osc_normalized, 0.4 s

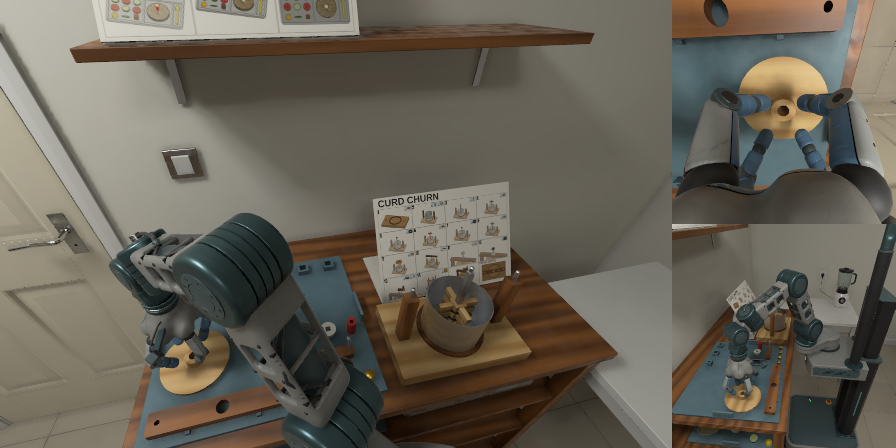R 447 386 77, 0 1 -100, 73 69 0, 54, tips 0 -36 157, 36 0 158, 0 36 157, -36 0 157. Base. Head -13 38. Camera 24 144 709, 77 -18 -62, -23 -97 0

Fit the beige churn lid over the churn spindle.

[-0.001, -0.005, -0.042, 0.000, 0.000, 0.000, 0.33, 0.000, 0.000, 0.000, 0.000, 0.000, 0.000, 0.000, 0.000, 0.000, 0.000, 0.000, 0.000, 0.000, 0.000, 0.000, 0.000, 0.000]
